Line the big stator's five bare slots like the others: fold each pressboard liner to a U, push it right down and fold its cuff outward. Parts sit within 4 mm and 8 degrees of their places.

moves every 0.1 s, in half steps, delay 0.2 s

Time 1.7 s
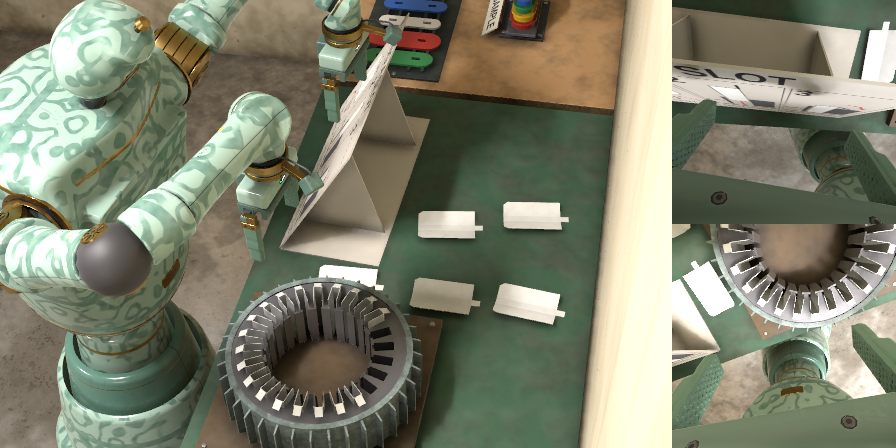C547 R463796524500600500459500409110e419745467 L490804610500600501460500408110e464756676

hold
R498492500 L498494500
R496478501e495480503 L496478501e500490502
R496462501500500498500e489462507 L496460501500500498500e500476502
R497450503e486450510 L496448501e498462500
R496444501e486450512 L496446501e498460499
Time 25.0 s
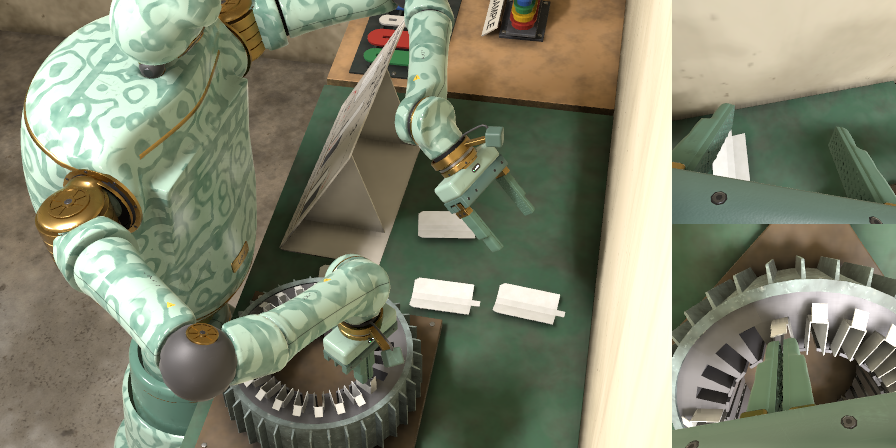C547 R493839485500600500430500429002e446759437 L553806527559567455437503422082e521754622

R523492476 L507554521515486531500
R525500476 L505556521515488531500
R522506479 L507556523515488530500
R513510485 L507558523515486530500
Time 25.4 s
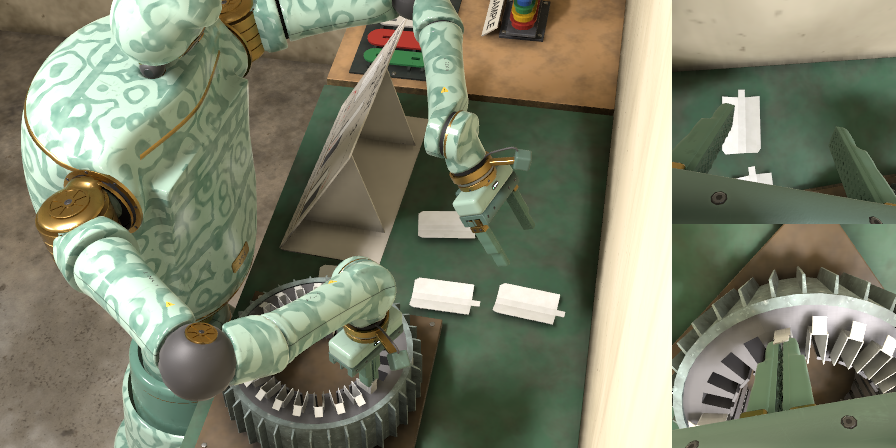C547 R496838482500600500430500429002e446759437 L556821532543585471447499415082e522756617

R507510492 L507556523515486530500
R502508500 L508560525517486531500
R497508503 L510564526517486531500
R486504511 L510574526515488530500
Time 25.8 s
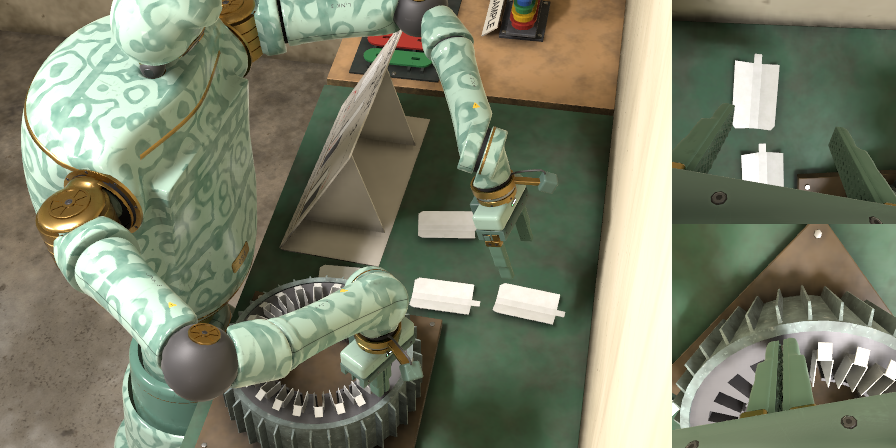C547 R499840479500600500430500429002e446760437 L557834537525596485456498410082e523761612

R480500519 L510578526514488528500
R483498516 L507568521510492518500
R486502511 L503550512504496509500
R495502503 L499524506
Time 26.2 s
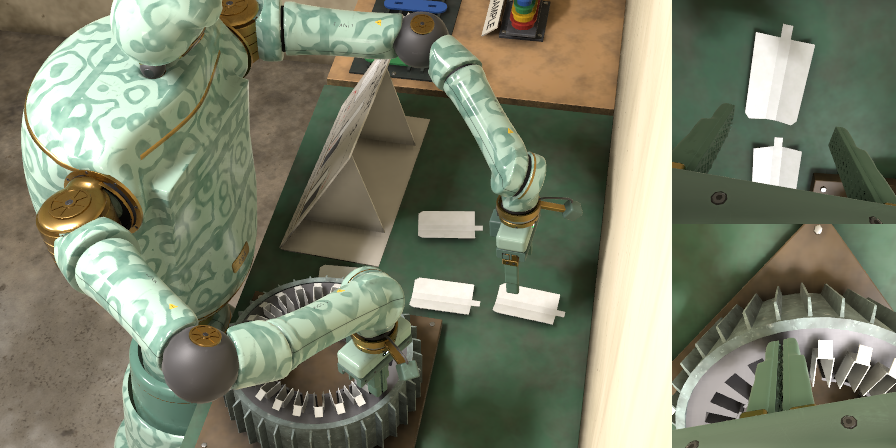C547 R498841480500600500430500429002e446760437 L559847542506600497464499407082e522771603

R503500495
R507490492
R505480495
R488486513
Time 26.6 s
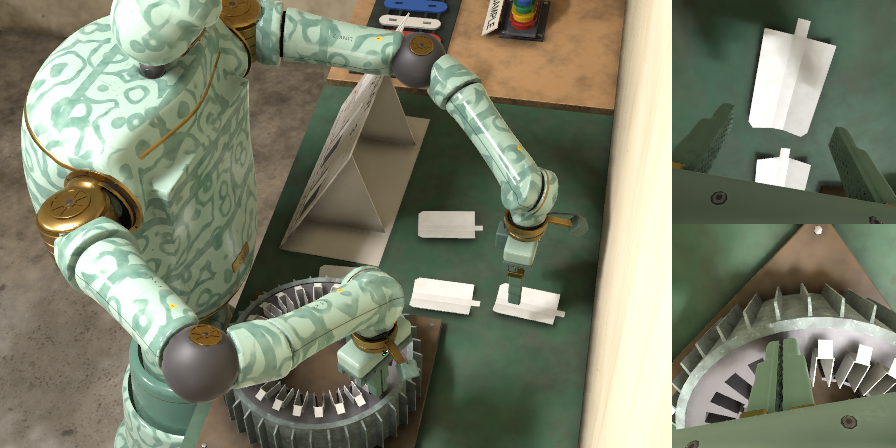C547 R498840480501600499430500429002e446760437 L560856544499600500467500406082e521776600

R471498527
R478506519
R497508503
R508504492 L500500500
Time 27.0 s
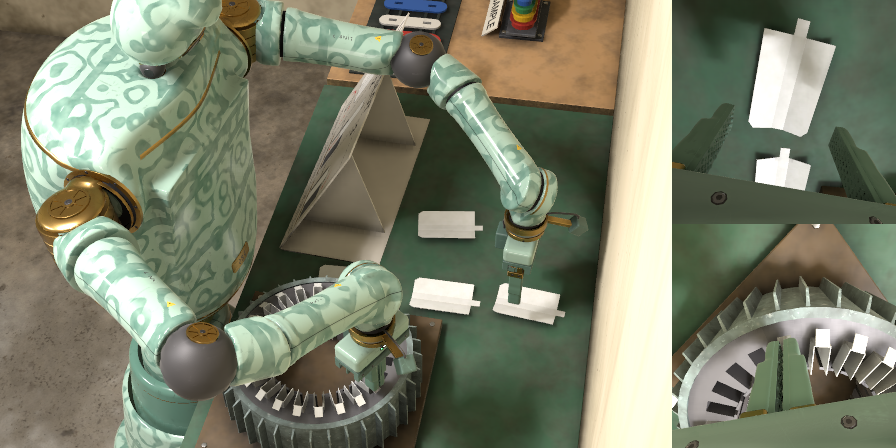C547 R496838482500600500430500429002e446759437 L560856544500600500467500406082e521776600

R512498489
R513480487
R512464487
R507470492
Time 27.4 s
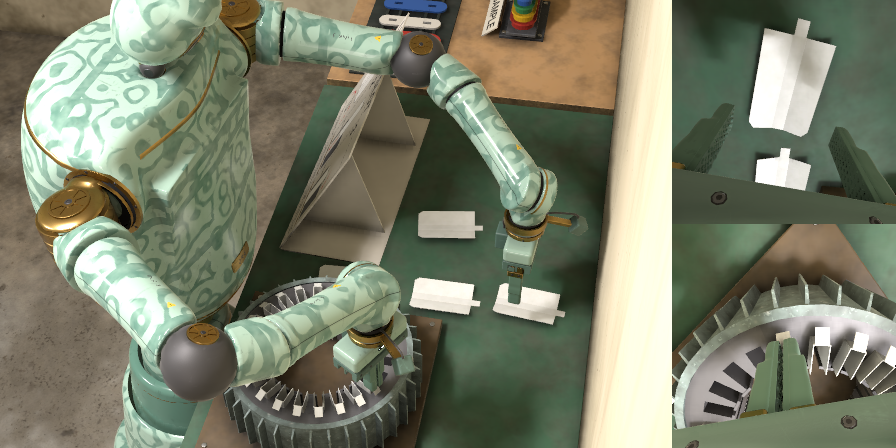C547 R497839481500600500430500429002e446759437 L560856544500600500467500406082e521776600

hold
hold
R500498500
R500498500 L500504500
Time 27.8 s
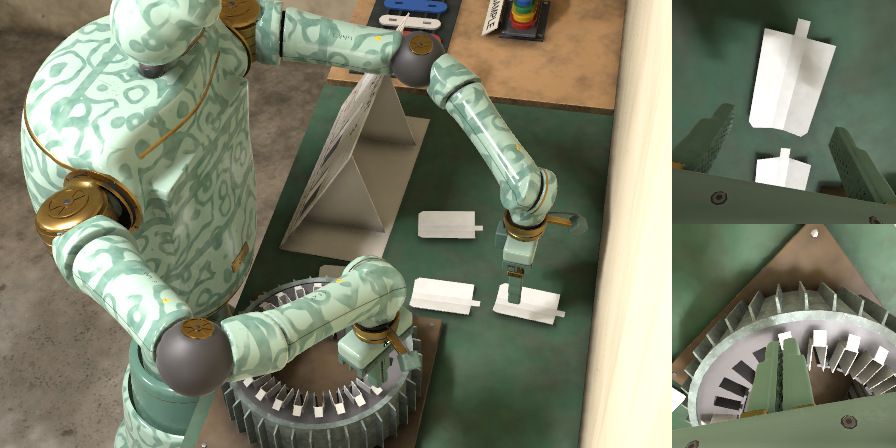C547 R499834479500600500430500429002e445756437 L560856544500600500467500406082e521776600

L500530500
L500556500
L498564502
L498554502500500498496e494528483
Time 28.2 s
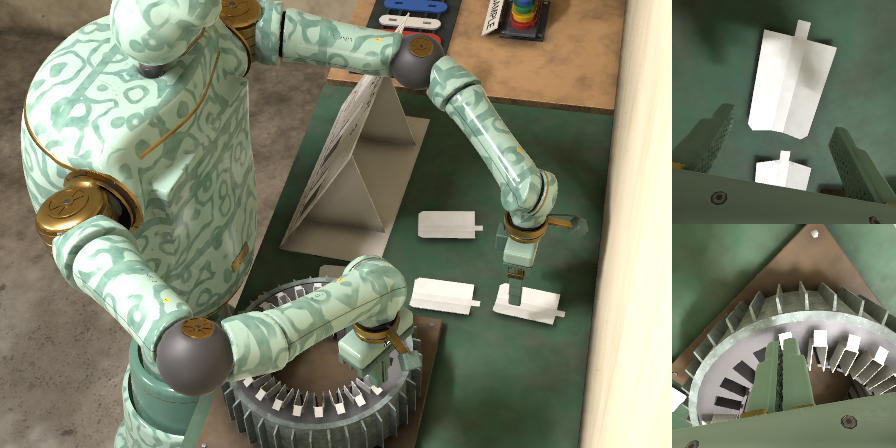C547 R499834479500600500430500429002e445756437 L560857544500600500467500406082e520778599

L498538500
L500520500
L500508500
hold
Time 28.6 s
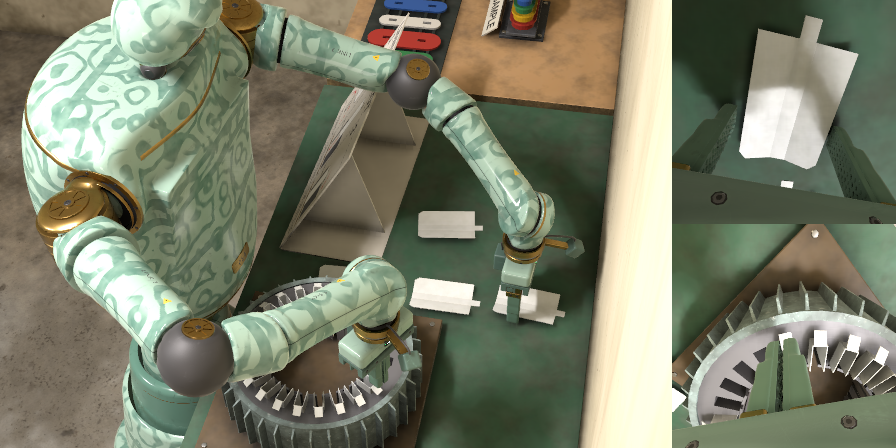C547 R499834479500600500430500429002e445757437 L560870544500600500467500406078e519785595

hold
L500502500500500500492
hold
L498502500500500500497
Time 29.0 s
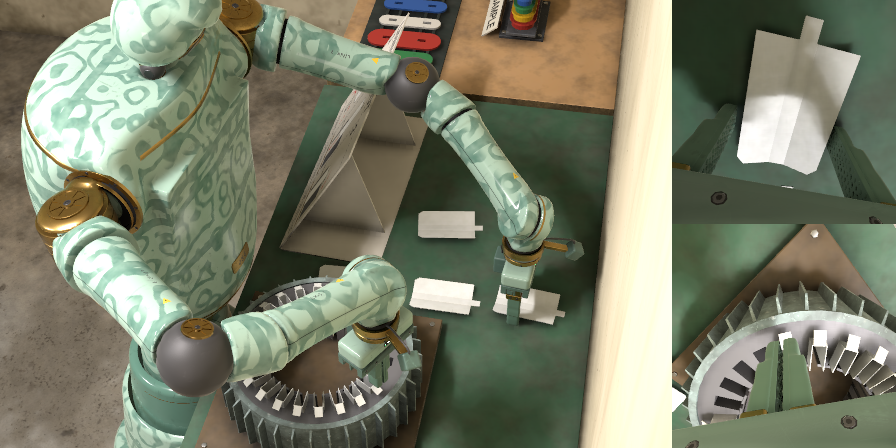C547 R499834479500600500430500429002e445757437 L560871544500600500467500406078e518785594

hold
L498502500500500500494
L498496500
L498494500500500500492
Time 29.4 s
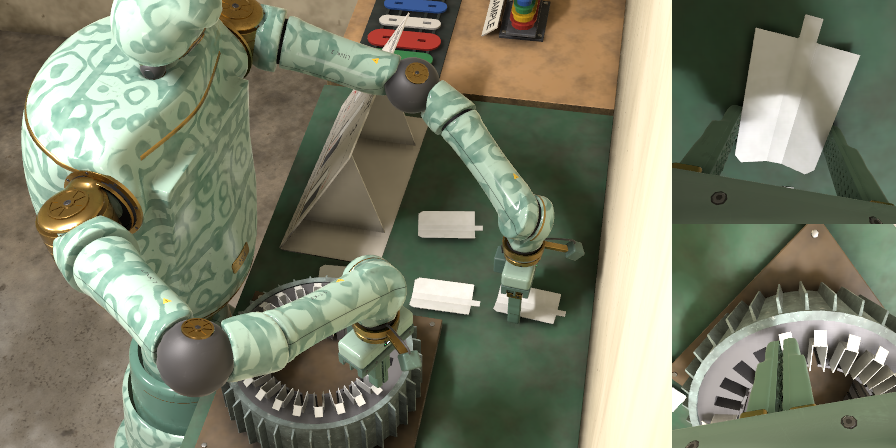C547 R499834479500600500430500429002e445757437 L560871544500600501467501406068e518785594

L498484500
L500476500500500500492
L500476500
L498486500498500500492
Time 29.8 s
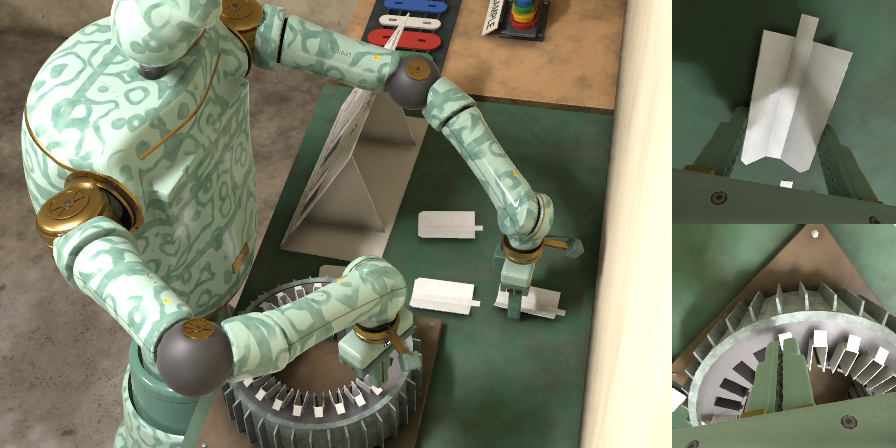C547 R499834479500600500430500429002e445757437 L560870544500600501467501406058e519784595

hold
L500496500
hold
L500498500500500500492
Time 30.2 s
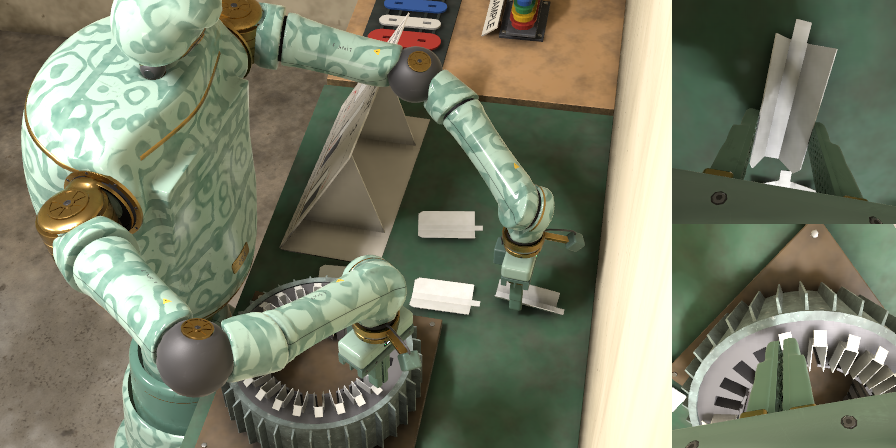C547 R499834479500600500430500429002e445757437 L560866544500600500467500406042e520782597

hold
L498500500500500500492
hold
L500498500500500500492
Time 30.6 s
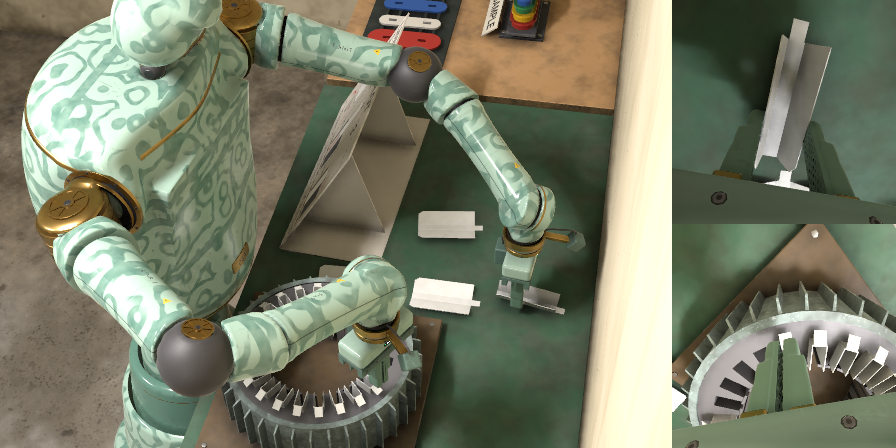C547 R499834479500600500430500429002e445757437 L560866544500600500467500406034e520782597

L500498500
L498498500500500500492
hold
L500498502500500500496
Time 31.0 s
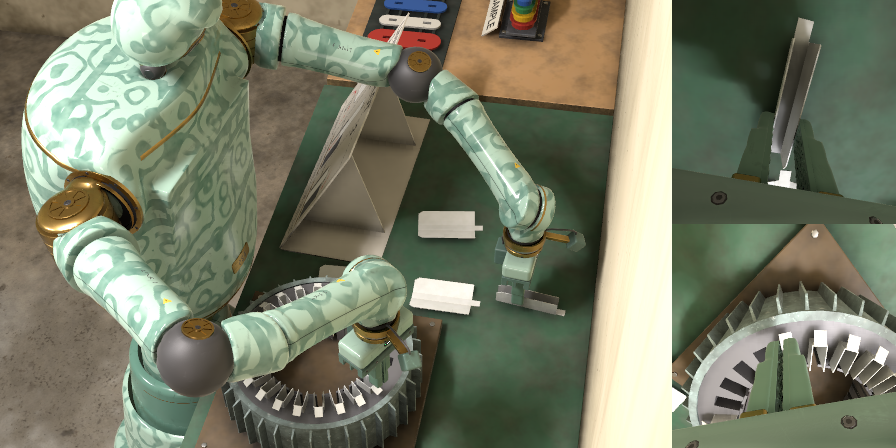C547 R499834479500600500430500429002e445757437 L560866544500600500467500406019e520782597

hold
L500500500500500500497
hold
hold
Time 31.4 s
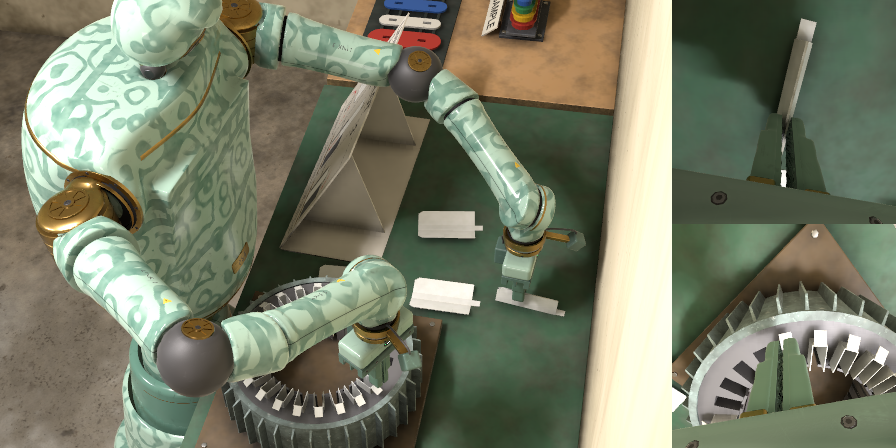C547 R499834479500600500430500429002e445757437 L560866544500600500467500406006e520782597

hold
R498500500500500500524 L495472495500500498504
L491444488499502496500
L486428472493506487500
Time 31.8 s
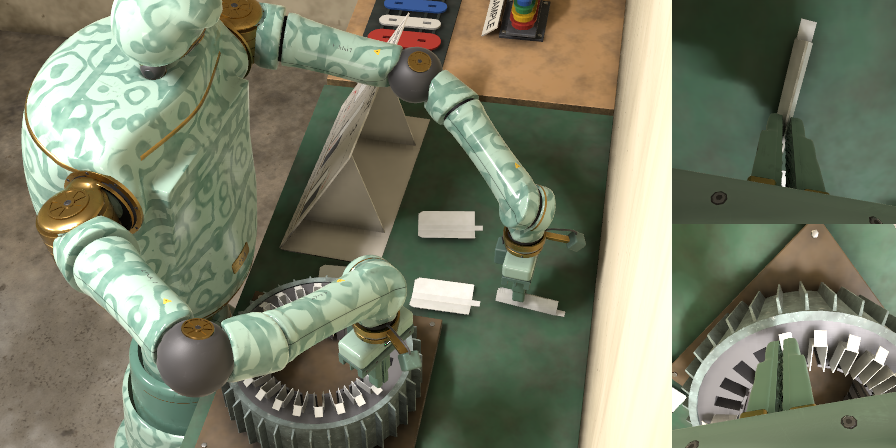C547 R499834479500600500430500429002e445757437 L560866544500600500467500406005e520782597

L480430457489510476500
L477440450485512470500
R500498500 L475454450485514470500
L476460454485514470500e502466510
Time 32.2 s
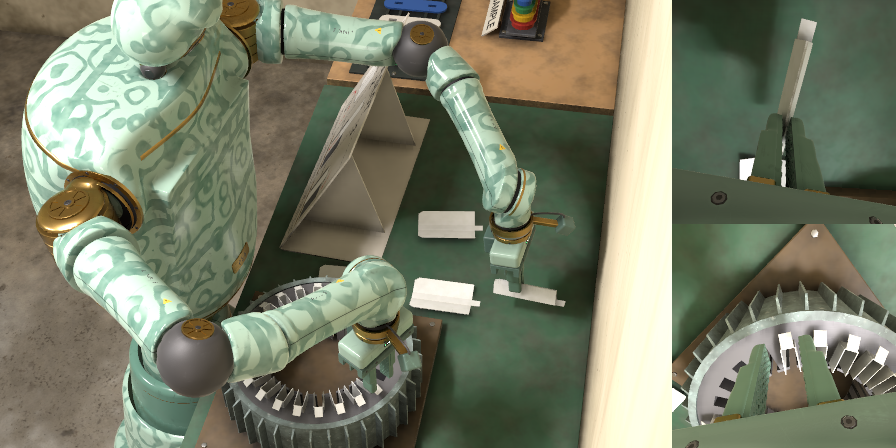C547 R499834479500600500430500429026e445757436 L557851537513599494462499408006e522772602

L476460456483514471500e501468506
L477460460483514471500
L476462464485514470500
L476462466485514470500
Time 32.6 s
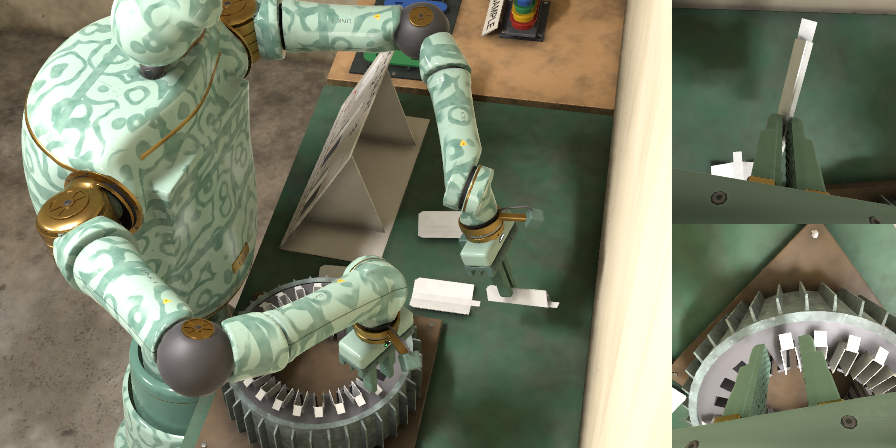C547 R499834479500600500430500429026e445757437 L552843527533592480452498412005e522765604

R498496500 L477462468485512469500
R495474497 L477462470485512469500
R494446491 L475460471485514469500
R491422488 L475460471485514470500
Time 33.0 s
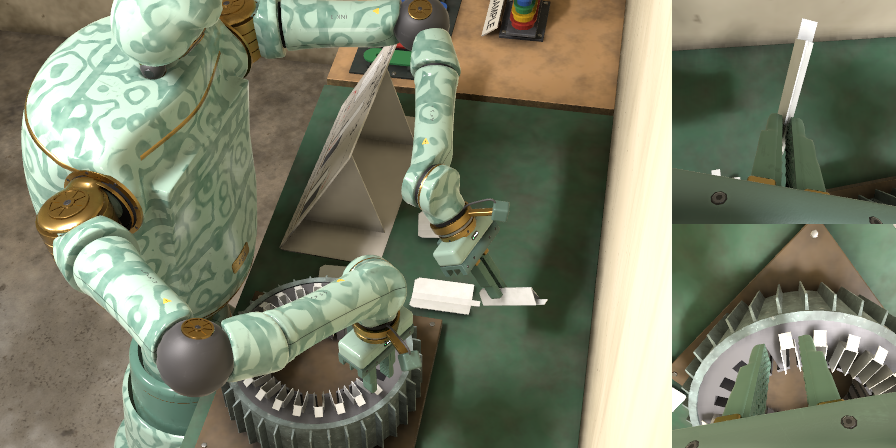C547 R499833479500600500430500429026e445756437 L547835520550580467444501417005e522762605

R488410484 L475460471485514470500
R494404483 L475460471485514470500
R503404485 L473458471483514469500e501508494
R512402489503502497500 L473458471483514469500
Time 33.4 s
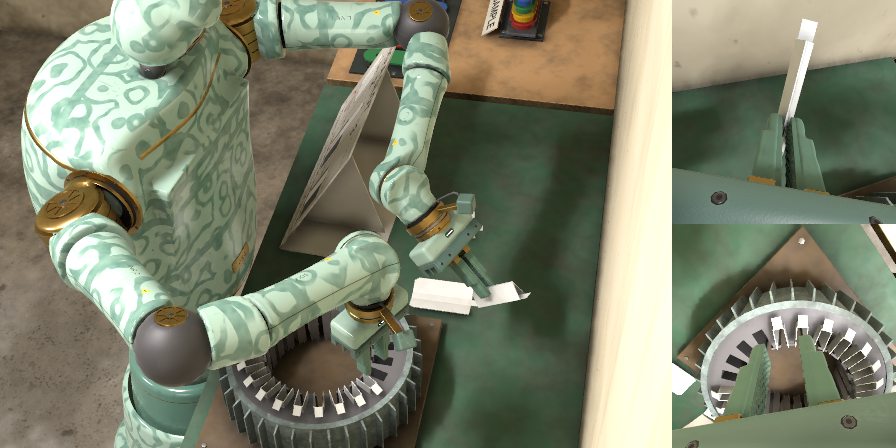C547 R497816476500600500430500429026e440748435 L542826513561564453436505424005e522764605

R521404491509504496500 L473458471485512470500
R530406495513504493500 L470456468485512470500
R536408498515506493500 L468452466485514469500
R544410505516506490500 L466450467483514469500e495512479
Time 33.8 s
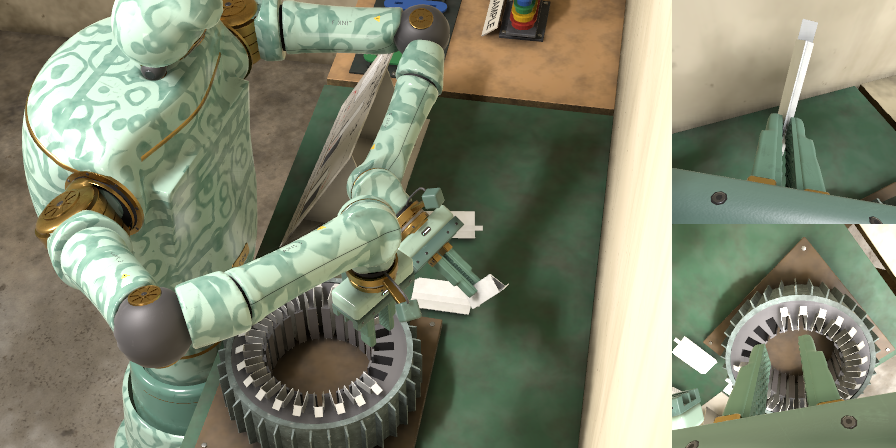C547 R500798474502600504429504430026e436740435 L537818508567546442431511428005e522766603

R548416514516506490500 L466450465483514469500e494508475
R557430528516506490500 L461444462485514469500e496502472
R562452541514504491500 L460444460485512470500e495502466
R555476543509504494500 L465450463489510478500
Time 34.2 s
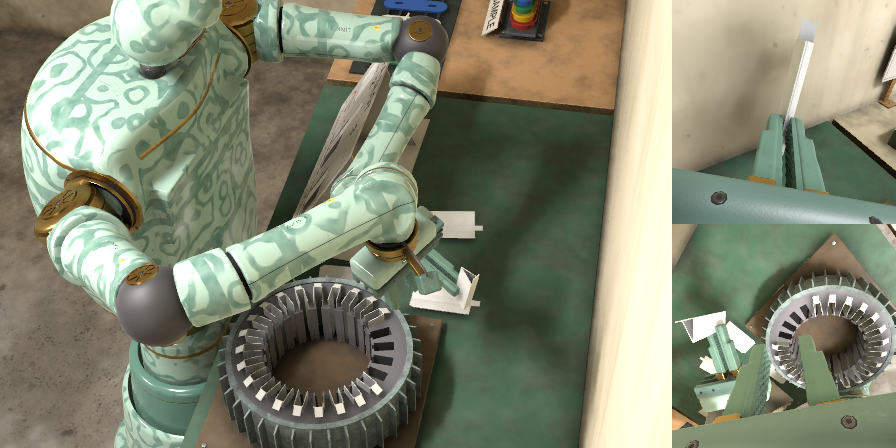C547 R510777476510598517426519435026e438734438 L529806499568520430427520435005e522768599

R539490536505502497500 L473462471492508483500
R519496520 L484478485
R506498507502500498500
hold
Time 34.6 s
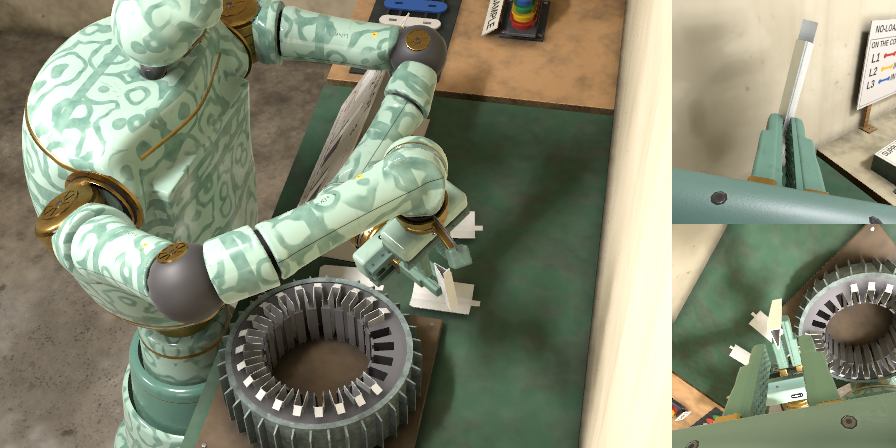C547 R520772483513597522426525438026e446733445 L523798493565505425426526438005e521768593

hold
hold
R502514502500506500500
R507530503500510502497
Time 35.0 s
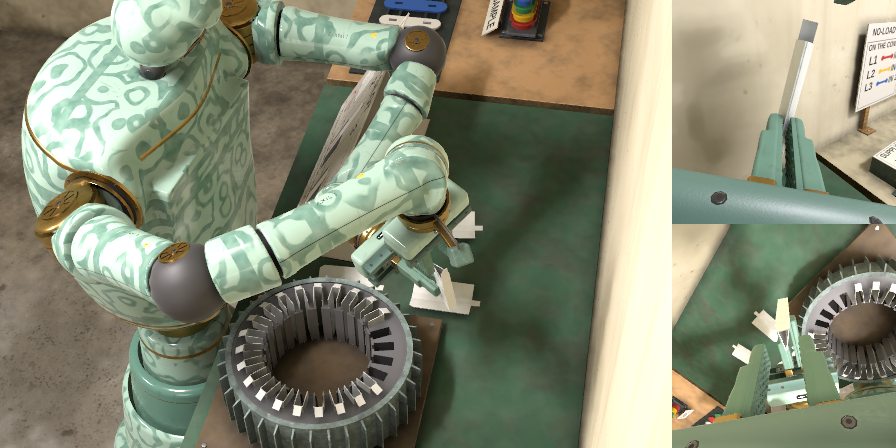C547 R521772484514596523426526438026e447733446 L522797492565504424426526438005e520768592

R508540507502508502500
R506540509
R504530507 L498498500
R501518506
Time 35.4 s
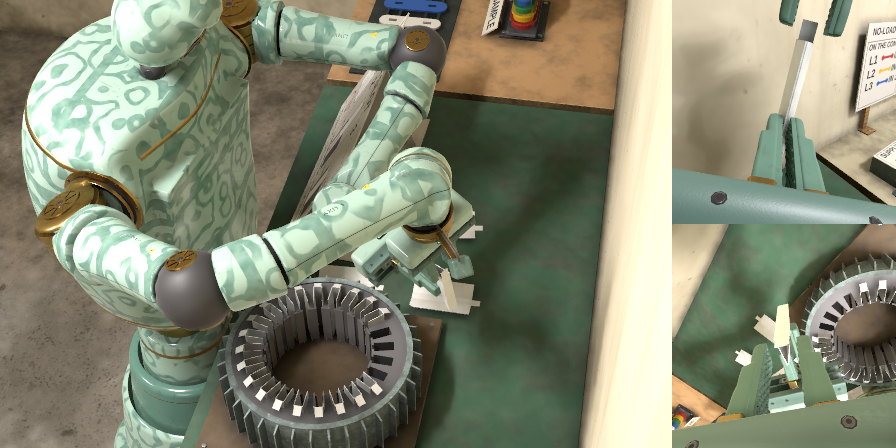C547 R522779485515596523423526442023e448736445 L523797492565504424426526438005e520768592

hold
hold
hold
R498500500500500500497
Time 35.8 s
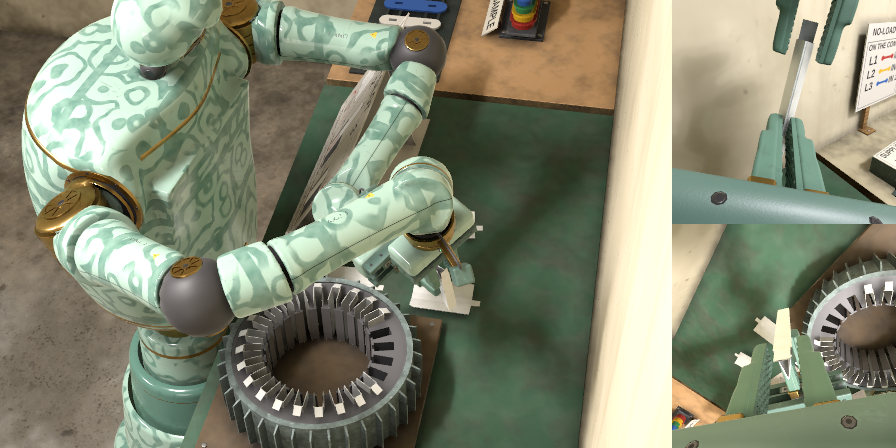C547 R523782485515596523423526442023e449738445 L522797492565504424426526438005e520768592

R498500500500500500496
R498500500500500500497
hold
R500498500500500500497
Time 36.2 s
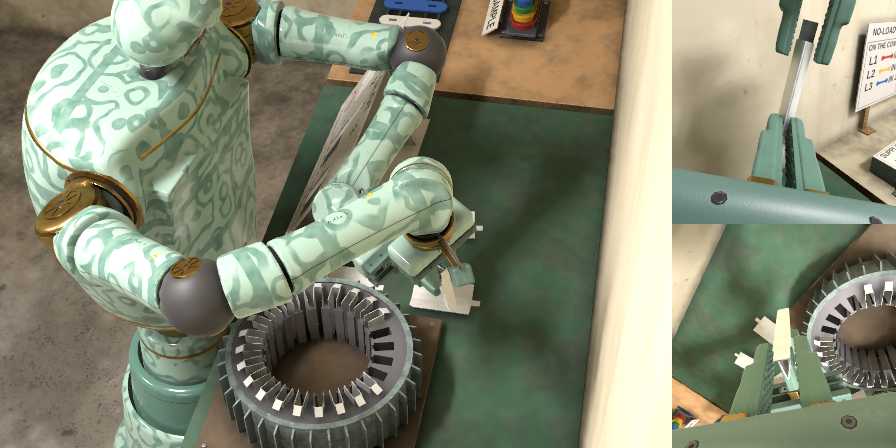C547 R523782485515596523423526442019e449738445 L522797492565504424426526438005e520768592

hold
R500498500498500500497
hold
hold
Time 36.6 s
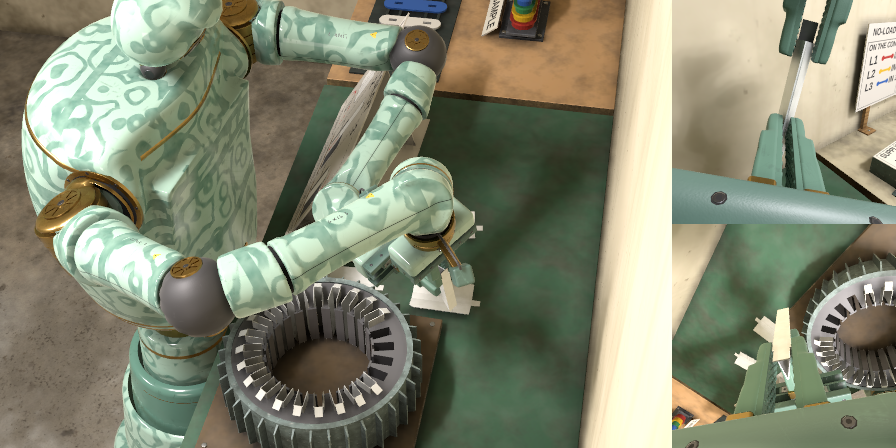C547 R523782485515596523423526442014e449738445 L522796492565504424426526438005e520768592

hold
L498500500500500500540
L498500500500500500540
L498498502500500500533
hold
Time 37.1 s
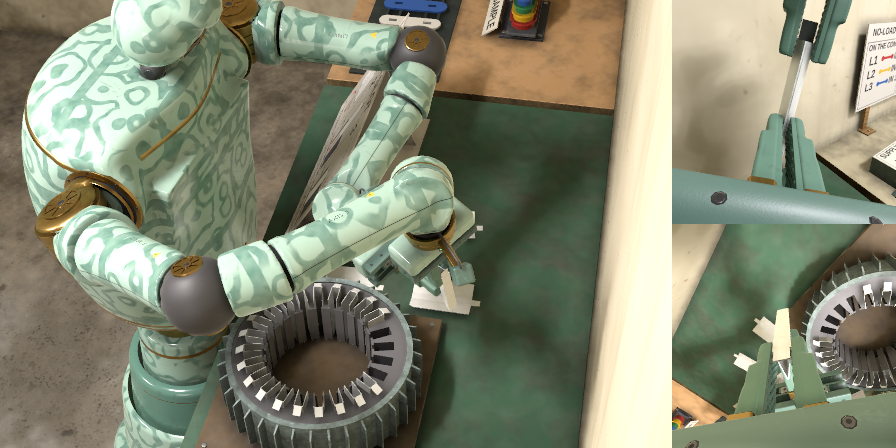C547 R523782485515596523423525442014e449738445 L522797492565504424426526438017e520768592

L500498500
hold
L490500510
L475498528e503506514
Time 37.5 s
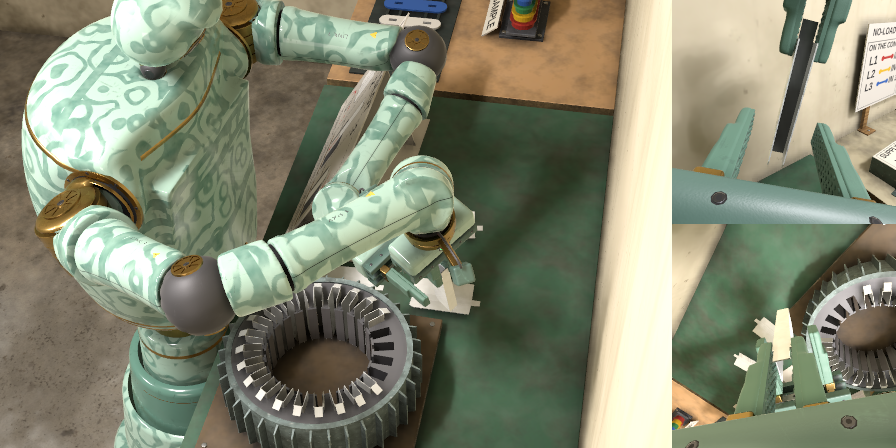C547 R523782485515596522423525442014e449738445 L522796492565504424426526438050e520768592

R489510505498498498500 L477500546500500500532e506504529
R471526508493494497500 L494504557501498504500e508502543
R457544510487488497500 L523510558505494511500e508494556
R449554511481482496500 L553518556509488521500e510478563
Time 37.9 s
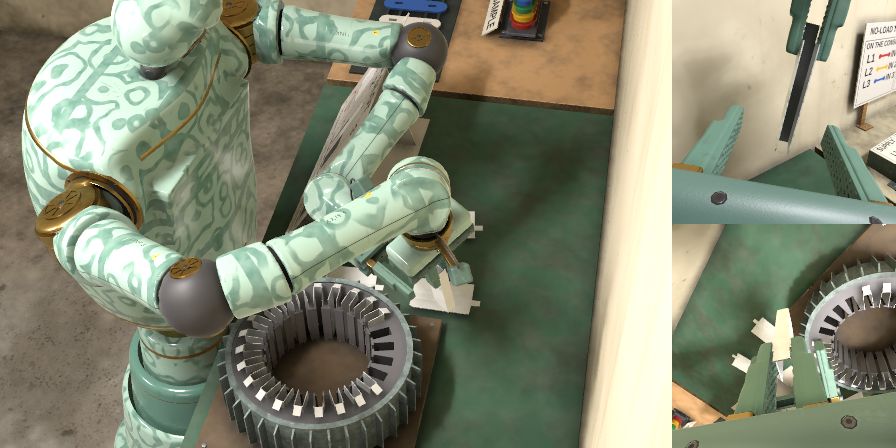C547 R521784486515597521424525441014e449738444 L519797499565505424426526438081e521769596

R451558511476480495500 L569522550512486528500e504470556
R455556510474480495500 L567520543513484532500e503464549
R455554508474480495500 L561518536513484532500e500464537
R455556508476478495500 L558520532515484531500
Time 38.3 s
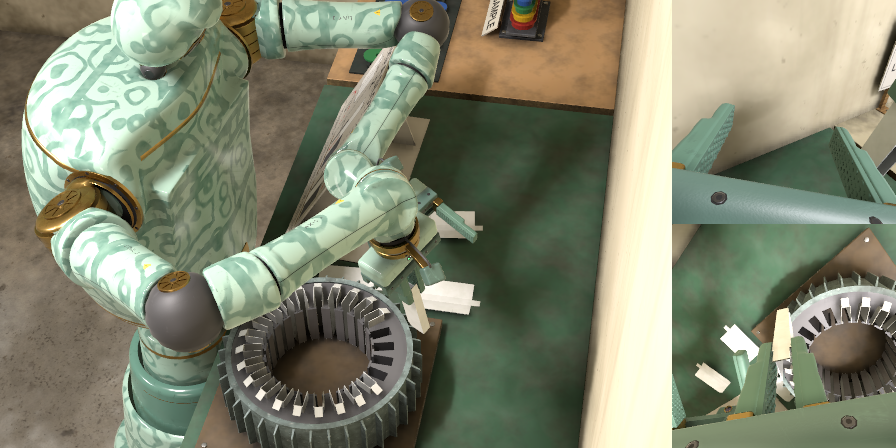C547 R512796488516598509433518428014e445740441 L530801510569521431428518433082e523765608

R450558507477478497500 L554522531515484531500
R446562508477480497500 L550524532515484531500
R453558508481484498500 L538524531513486530500
R470548505489492498500 L524520523509490523500e497480507
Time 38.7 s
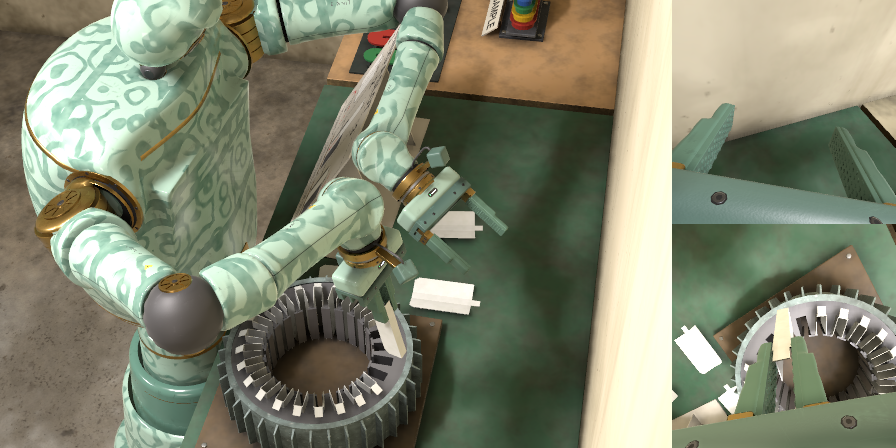C547 R502808490519598493445505416014e444740440 L542806517569544442433509427082e522759614

R486534503 L512514516505494515500e497484505
R496516501
L500500502
L498502500502500500500
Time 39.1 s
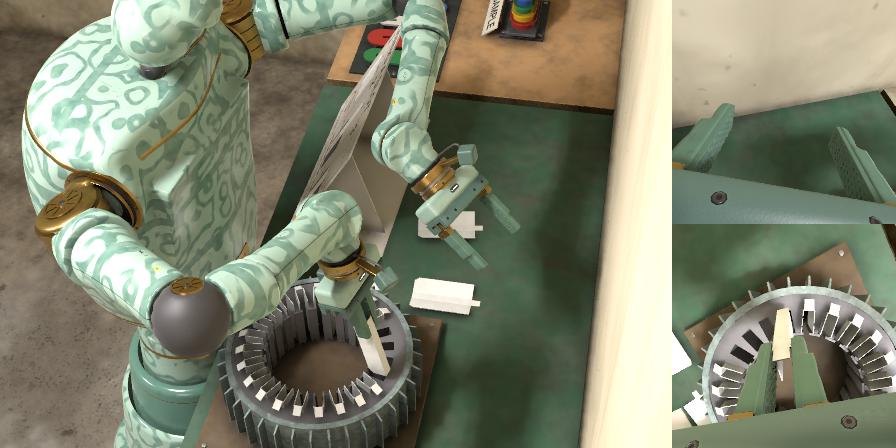C547 R496817490521597488450500413014e446743440 L547810521565556449437504423082e522755617

hold
hold
hold
hold
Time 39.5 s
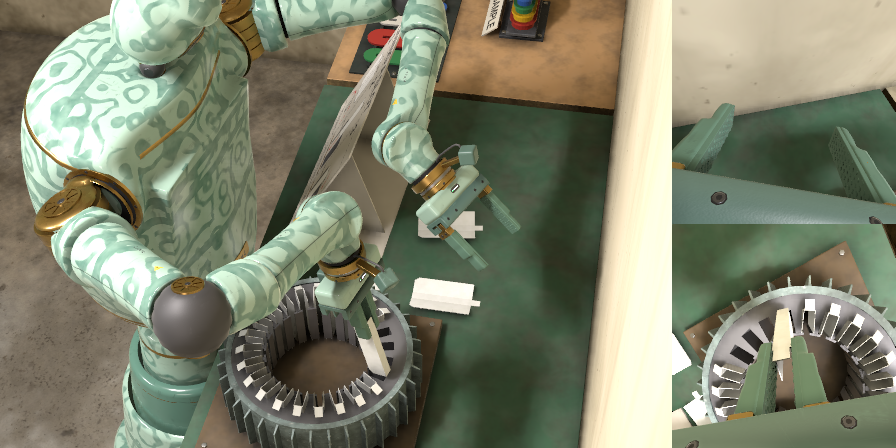C547 R496818490521597488450500413014e446743441 L547810521565557450437505423082e522754617

L498498500
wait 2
R492508502
R487516505500498498500
R491516504500498500500
R500510500501500504500
R509506494507500513500
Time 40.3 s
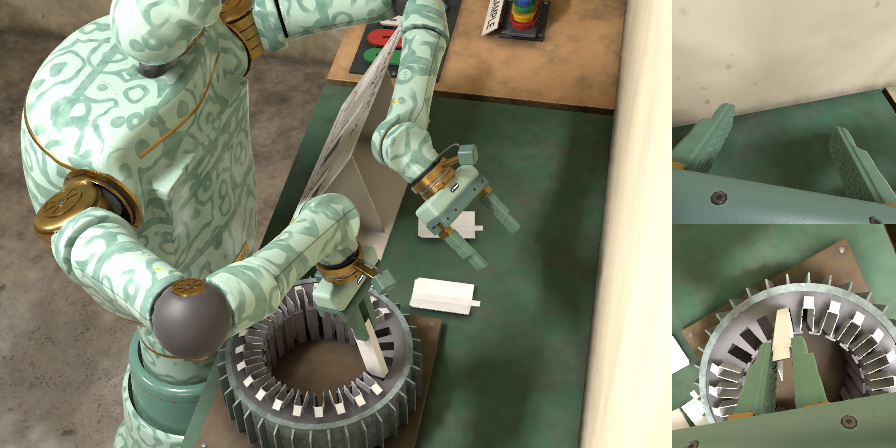C547 R495819491521597488450500413014e446744440 L547810521565557450437505423082e522754617

R516506490513500520500
R520508487514500526500
R520508489514500526500
R513504495510500516500
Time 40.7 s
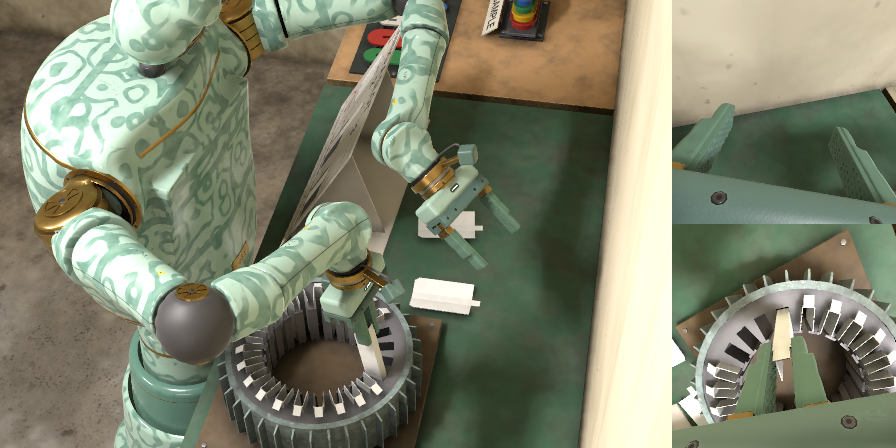C547 R497821490513599492450500413014e447746440 L547810521565557450437505423082e522754617

L498498502
hold
L498498500
R500504500
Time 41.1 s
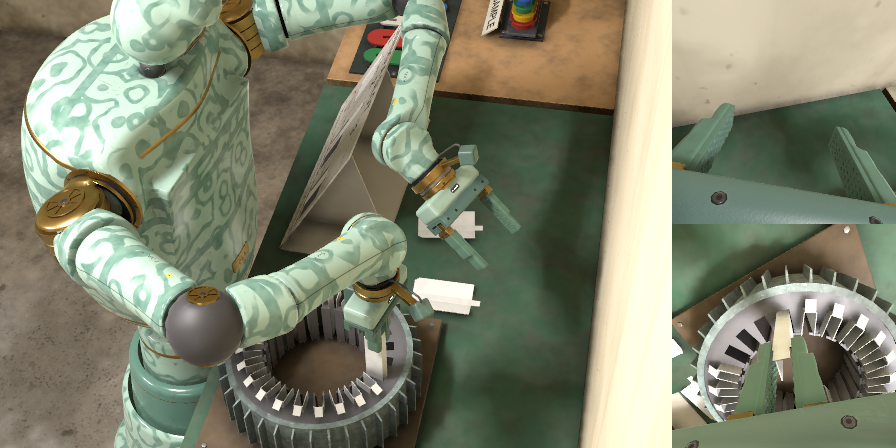C547 R500823488500600499450500413014e449748441 L547810521565557450437505423082e522754617

R500524500
R500546500
R500560500
R500566500
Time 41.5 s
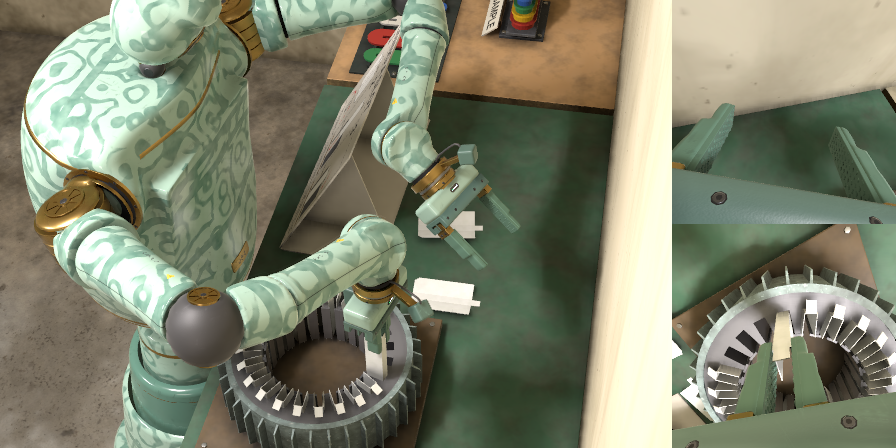C547 R500825488501600499450500413014e449749441 L547810521565557450437505423082e522754617

R500550500
R498526500500500498508
R498510500
R498502500500500500500
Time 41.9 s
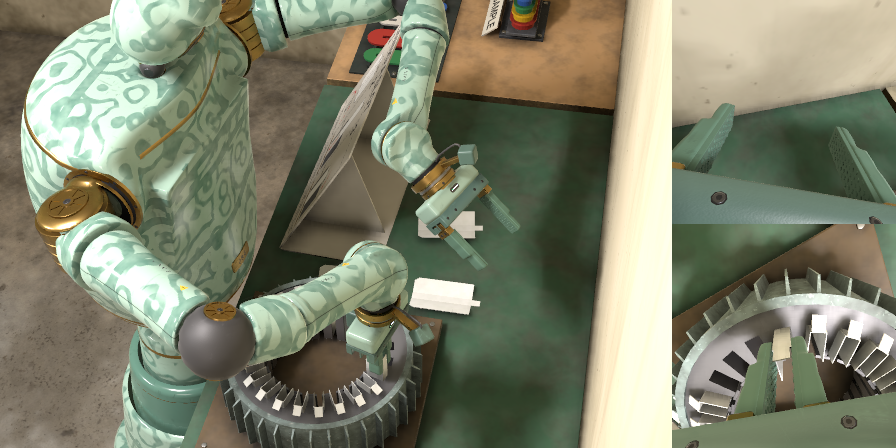C547 R500837488500600499450499413014e452756442 L547810521565557450437505423082e522754617

hold
hold
hold
R491486506
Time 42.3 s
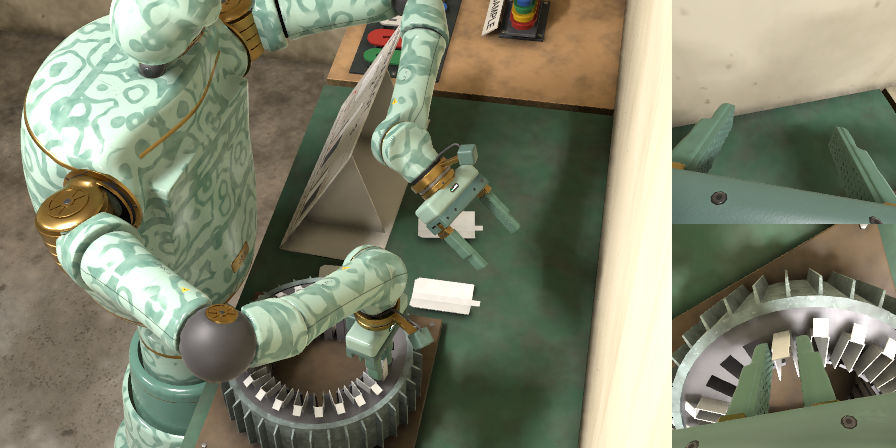C547 R500839488501600499450499413022e452757442 L547810521565557450437505423082e522754617

R484474510502500502500
R485478507
R493488504
hold
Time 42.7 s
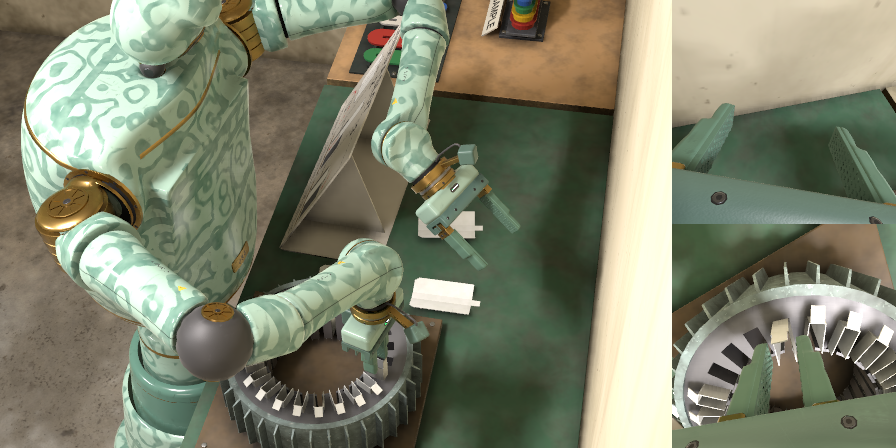C547 R498835489500600500450500413022e451756441 L547810521565557450437505423082e522754617

hold
R498500500500500500484
hold
hold
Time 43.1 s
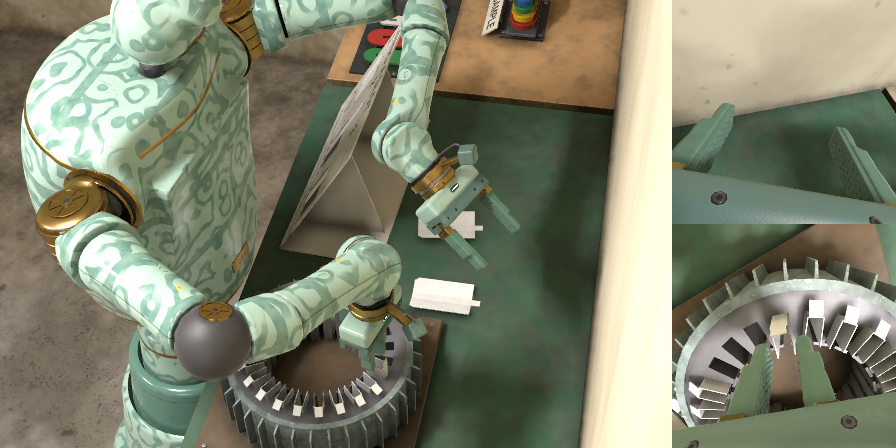C547 R497835490500600500450500413022e450755441 L547810521565557450437505423082e522754617

hold
R500502500 L497502503
R498514500 L488520513504496507500
R498526502 L479540525508492517500
R498524502 L474552530510488525500
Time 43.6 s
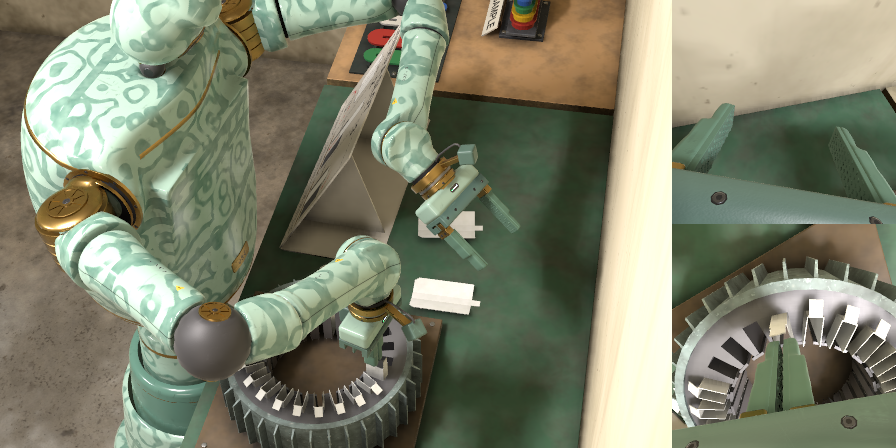C547 R497835490500600500450500413002e450755441 L547810521565557450437505423082e522754617

R498514500 L472554533512486528500
R498508500 L470552533513484530500e501492494
R500506500 L472548531513484532500e500490492
R502498498 L475546528515486531500
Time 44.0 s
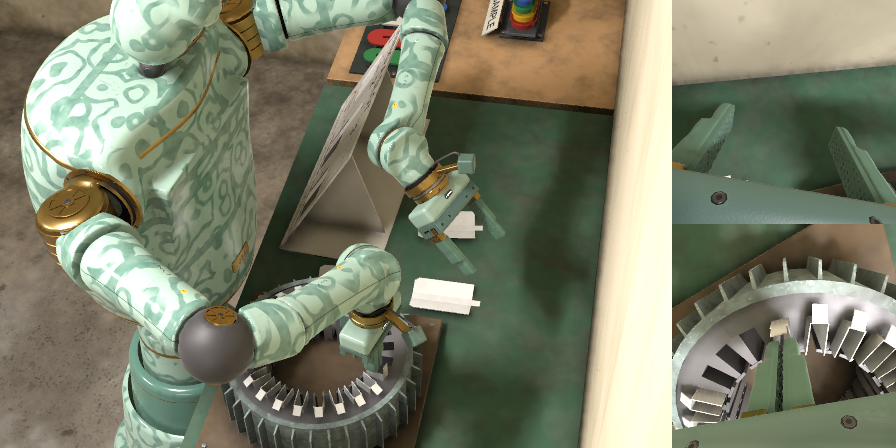C547 R497839490500600500450500413002e451757441 L542820528559570459443500418082e522756617

R505492495 L477544528515486531500
R518490490 L475542528515484531500
R530492485 L474542530513484532500
R531500483 L474542530513486532500
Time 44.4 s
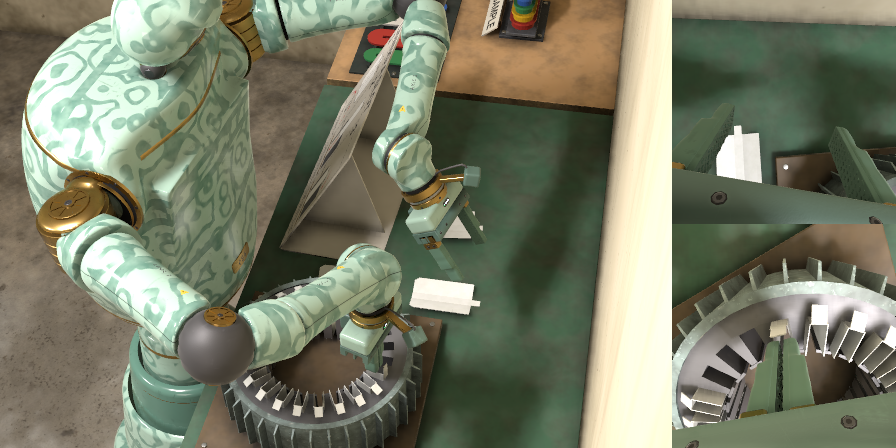C547 R498839489500600500450500413002e451757441 L537830534545585473452497412082e522755615

R526506486 L474542532513486532500
R516510490 L474540532513486532500
R509510494 L470544533513484530500
R502508498 L469552538515484530500
